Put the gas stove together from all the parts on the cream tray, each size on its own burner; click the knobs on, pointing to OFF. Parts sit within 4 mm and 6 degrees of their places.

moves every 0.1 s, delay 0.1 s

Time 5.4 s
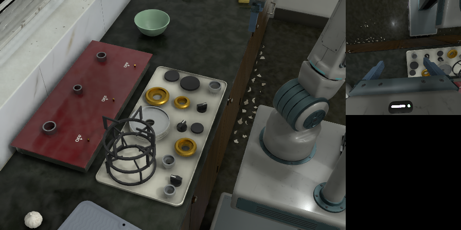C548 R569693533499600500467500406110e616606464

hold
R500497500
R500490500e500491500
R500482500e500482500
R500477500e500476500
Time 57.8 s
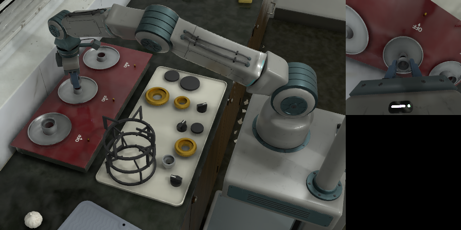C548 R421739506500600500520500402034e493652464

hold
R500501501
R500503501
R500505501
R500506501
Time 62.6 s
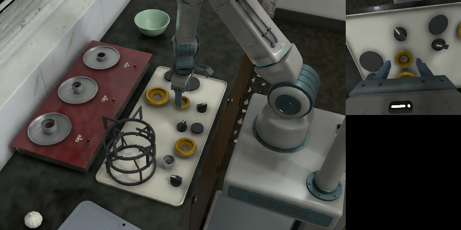C548 R511758506500600501467501406070e521617476

R500515500
R500510500
R500506500
R500503500
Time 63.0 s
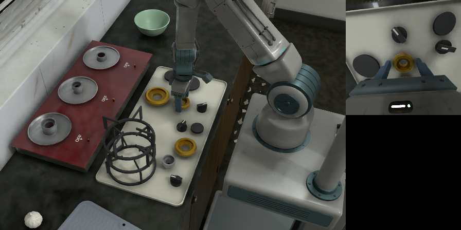C548 R511763506500600501467501406070e520620480

hold
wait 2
R500500500499500500460
R500500500499500500460
R500500501500501500460
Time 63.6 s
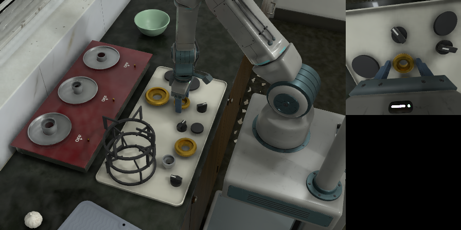C548 R511763506500600500467500406070e520620481

hold
hold
hold
R500499500500499500460
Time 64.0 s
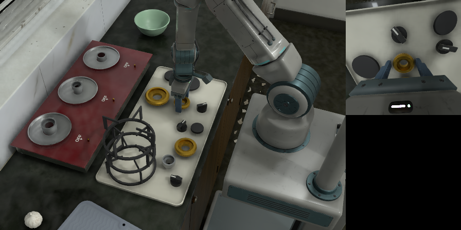C548 R511763506500600500466500406057e520620481

R500499500500499500490
R500500500500500500490
R500500500500501500490
hold
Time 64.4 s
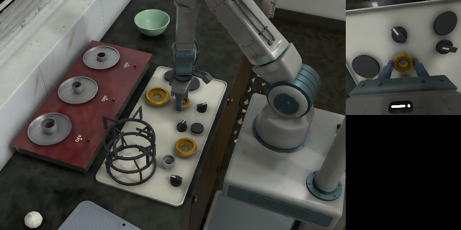C548 R511763506500600500466500406057e520620481

hold
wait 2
R500489500
R499479499
R494474499
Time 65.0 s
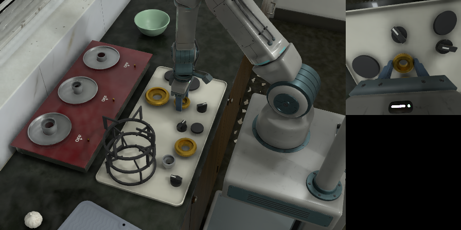C548 R511761506500600500466500406057e521618477

R487476500
R471478501
R456479501
R445479500500499500500e482506467
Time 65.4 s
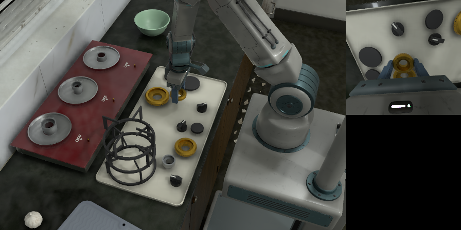C548 R503751506500600500466500406057e518615466

R439478500
R436478500
R436479500
R436480501
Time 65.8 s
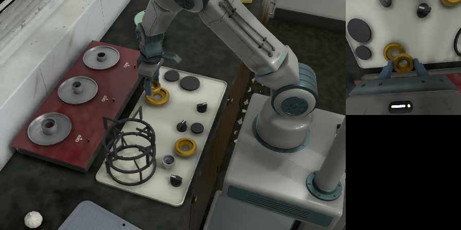C548 R479742506500600500467500406057e511619456

R436480501
R435481501e479525494
R435483501
R434489500501499500500
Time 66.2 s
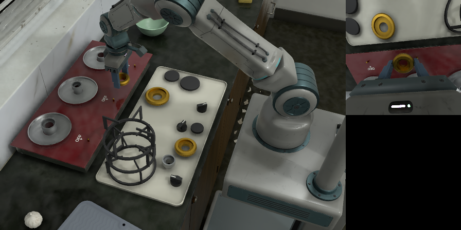C548 R453735506500600500467500406057e503629454

R435495501
R441504501
R451510501
R467514501
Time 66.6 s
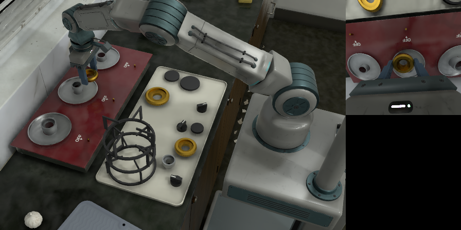C548 R428734506501600500468501405057e494647459

R481513501
R492508501
hold
hold
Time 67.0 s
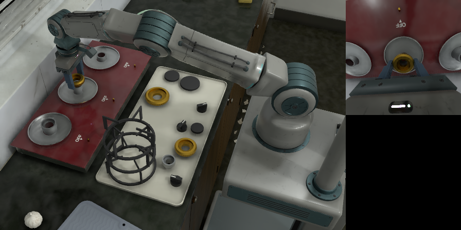C548 R421738506501600500468501405057e492654462

R500500500
hold
hold
R501500500
R500503500
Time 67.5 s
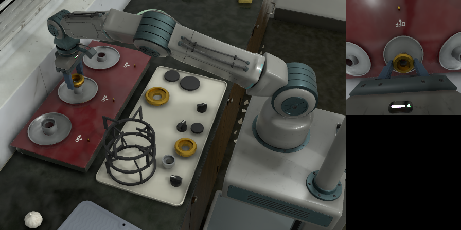C548 R421738506500600500468500405057e492654462

R500505500
R500505500
R500504500
R500504500
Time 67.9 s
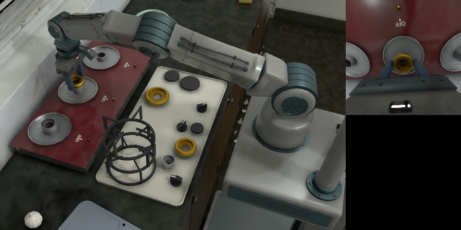C548 R421740506500600500468500405057e491655462

R500505500
R500505501
R500503500
R500501500
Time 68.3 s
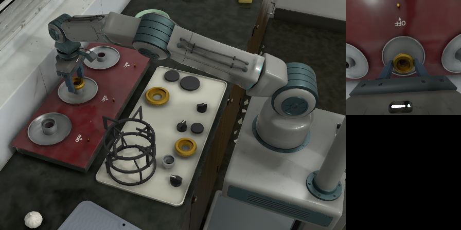C548 R421742506500600500468500405057e491656462

hold
hold
hold
R501500500500500500512
hold
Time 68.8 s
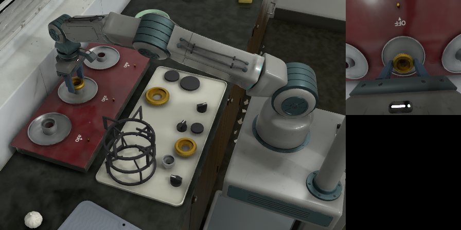C548 R421742506500600500468500405069e491656462

R500500500
hold
hold
hold
R503489500
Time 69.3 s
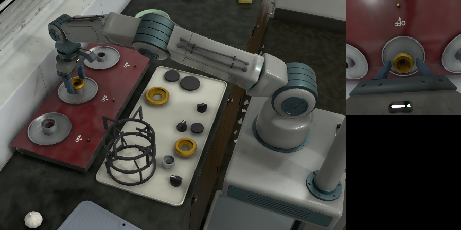C548 R421742506500600500468500405069e491656462

R507478501
R518472502e509470490
R531477503500500500511e513463487
R542488504e516460487
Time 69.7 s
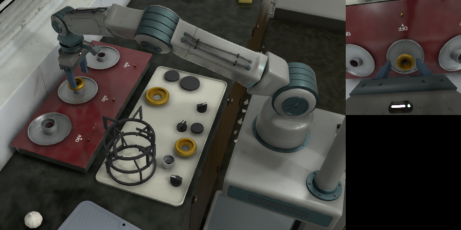C548 R427734507500600500468500405073e495645459

R551500505500500500522e517463491
R559512507e519466495
R566518507500501500506e519469499
R570521507e519473504
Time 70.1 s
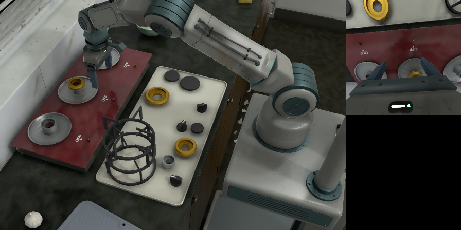C548 R450737509500600501467500405101e502631456

R570521507e518477509
R566520506499500499500e517482513
R560519506
R551522505
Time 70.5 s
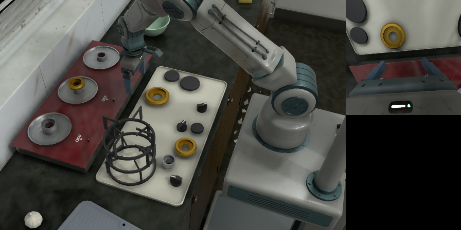C548 R477745512500600500467500406101e509622461

R541525504
R527525503
R514521502
R505513500
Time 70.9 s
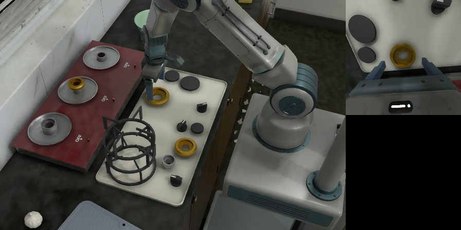C548 R489754513500600500467500406101e511623468

hold
hold
hold
hold
R499507500
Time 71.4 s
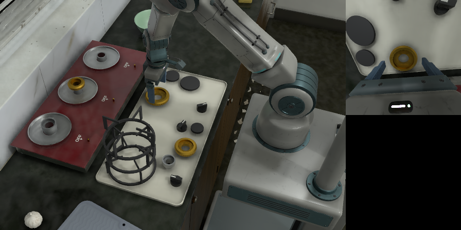C548 R489755513500600500467500406101e510624469

R499514500
R499517500
R500515501
R500510500
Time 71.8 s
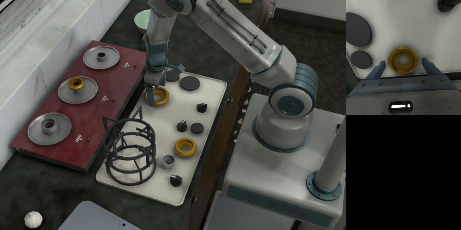C548 R489761513501600500467500406101e508628471

R500506500
R500503500
hold
hold
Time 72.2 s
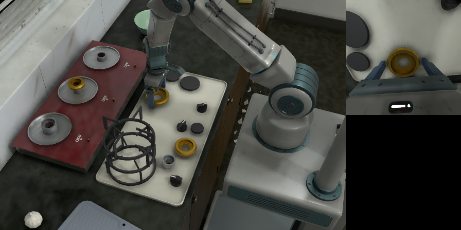C548 R489763513500600500467500406101e508629472

R500500500500500500460
R500499500500500500460
R500500500500500500460
R500500500500500500490
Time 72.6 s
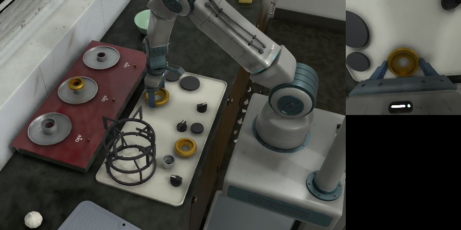C548 R489763513500600500467500406087e508629472

R500500500500500500490
R500500500500500500490
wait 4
R500488500
R500475500e507484486
R500463500e511478481
R499460498e513477480
R493465495e510482480
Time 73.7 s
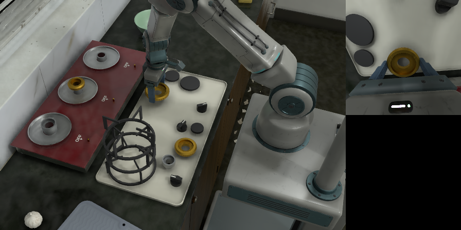C548 R489753513500600500467500406087e512621466

R484474490
R469482481
R455486474
R446488467
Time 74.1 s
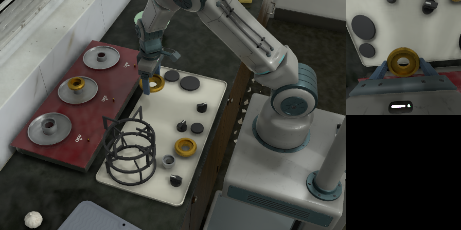C548 R480743508500600500467500406087e511619457

R443488465
R442488464
R442489464e485517473
R442489464
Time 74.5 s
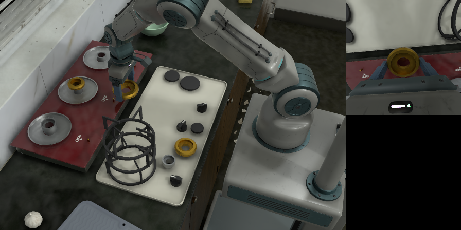C548 R457738494501600500467500406087e505625446

R442489465
R442488465500499501500
R442489465
R442492465
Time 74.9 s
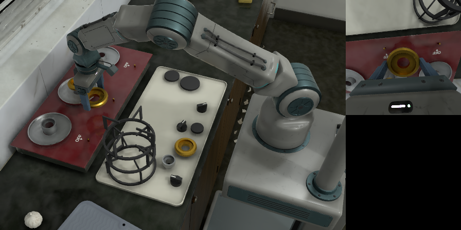C548 R434734479501600500468500405087e499635439

R443496465
R448503469
R457509474
R471513483
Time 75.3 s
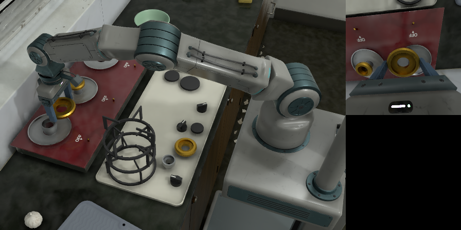C548 R412734466501600500468500405087e491652439

R483513490500500501500
R493508497
R497503499
hold
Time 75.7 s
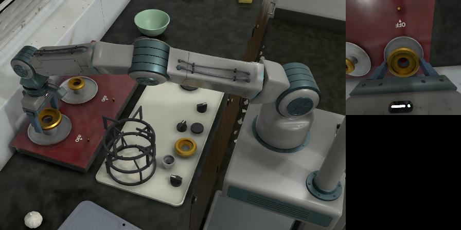C548 R406738462500600500468500405087e488659441

hold
hold
R501500500
R501502500
R500504500
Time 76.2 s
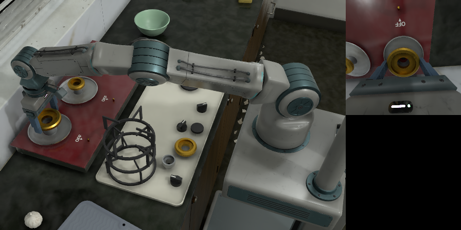C548 R406739462500600500468500405087e488659441

R500505500
R500504501
R501504501
R501504500
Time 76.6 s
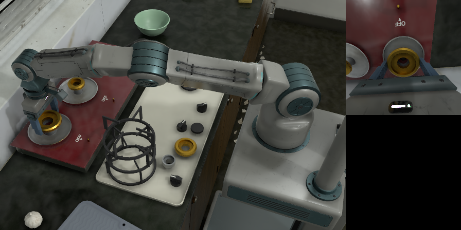C548 R406741462500600500468500405087e488660441

R500504500
R500503500
hold
hold
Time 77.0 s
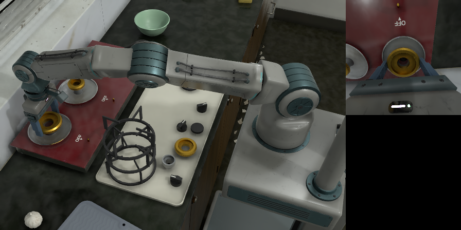C548 R406742462500600500468500405087e488661441

R500501500501500500512
hold
hold
hold
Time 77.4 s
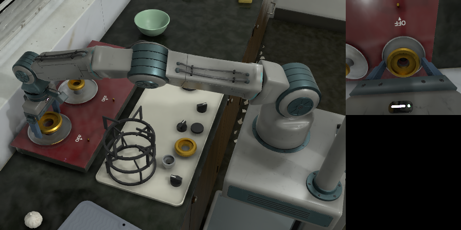C548 R406743462500600500468500405099e488661441

R501499500
hold
hold
hold
R501490501
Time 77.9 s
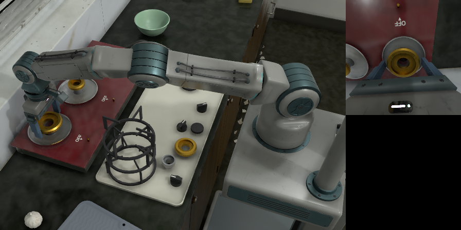C548 R406742462500600501468500405099e488661440

R503480502
R512476508e507475494
R525480515500501500500e511465491
R540486525500505500500e517455492
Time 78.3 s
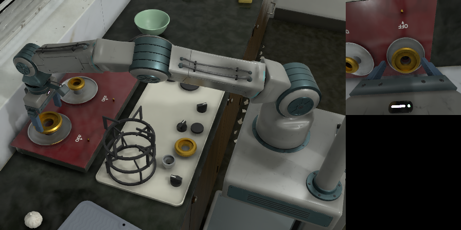C548 R410735465500600501467500405099e491651438

R552492532499509500497e521453496
R559499536499512500500
R561505537500514499497
R561509536500515499500
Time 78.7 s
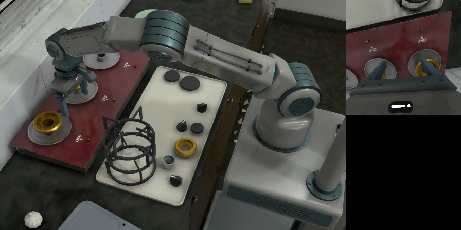C548 R432734479499600500454499411093e499634438

R561512537500516499497
R561513537500517499500
R560513536500518499500e510486513
R560513536500519500500e509489515
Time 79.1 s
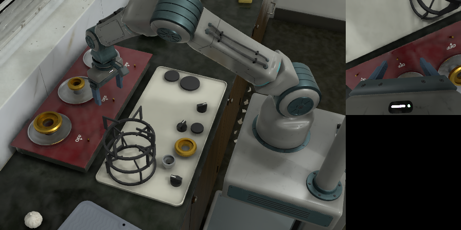C548 R457738493500600500434500425090e505626444

R560513536500519500500
R560513537500518500500
R559512537500517499497
R559514536500516499497
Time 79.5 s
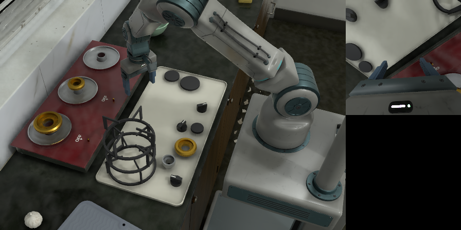C548 R481744508500600500417499444087e508622453

R559515536500515500500
R560515536500514500500
R558515536500512500500e509503539
R553515532500508499500
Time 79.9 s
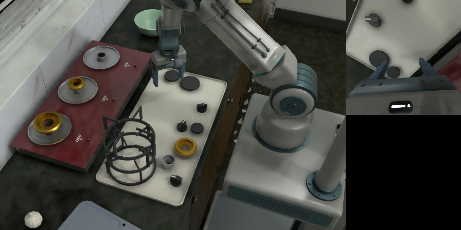C548 R505750523500600500408499461087e513622469

R545515527501504499500
R531515519500502500500
R518514511
R507509505
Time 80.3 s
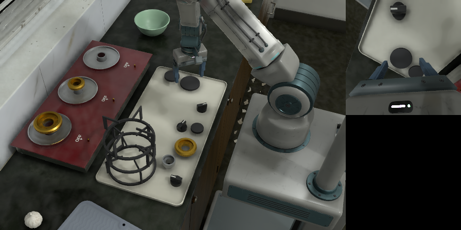C548 R519756531500600499406500465087e516625482

R502504501
hold
hold
hold
hold
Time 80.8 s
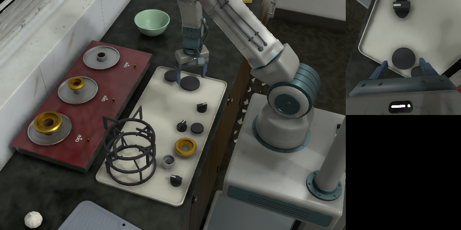C548 R519757531500600500406500465087e516625483

R499507500
R499514500
R499515500
R499511500
R500506500
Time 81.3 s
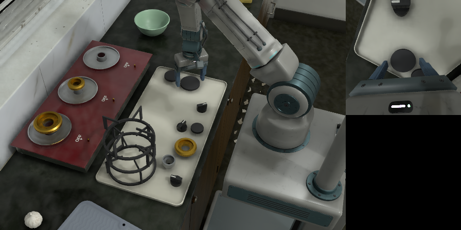C548 R519761531500600500406500465087e515628485

hold
hold
R500499500501500500460
R500499500500500500460
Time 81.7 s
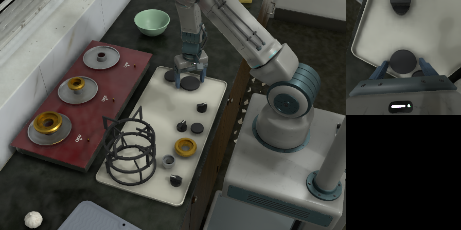C548 R519763531500600500406500465084e515629486

R500500499500500500460
R500500500500500500490
R500500500500500500490
R500500500500500500490
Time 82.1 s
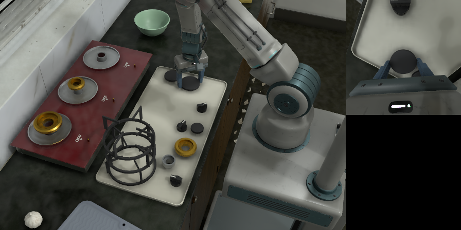C548 R519763531500600500406500465072e515629486

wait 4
R500488500
R499477499
R492472495
R484475489
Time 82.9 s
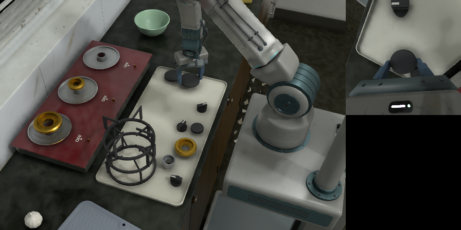C548 R518755531500600500406500465072e516624481

R467479480500498499500e489492464
R453482472500495500500e485495457
R443483465500493500500e485498454
R440483464500492500500
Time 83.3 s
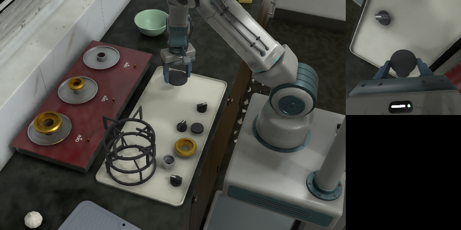C548 R501748520500600500408500460072e511622465

R439483463500491500500
R439484463500490500500
R439485463500490500500
R439485463500489500500
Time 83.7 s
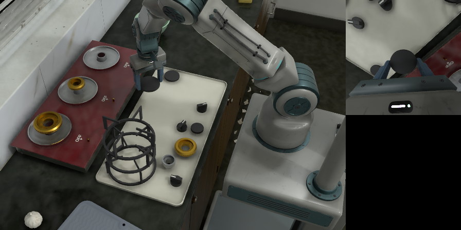C548 R476741505501600500414501448072e507622450

R439485463500489501500e491510472
R439484463500489501500e490513474
R439484463500489501500
R439484463500489500500
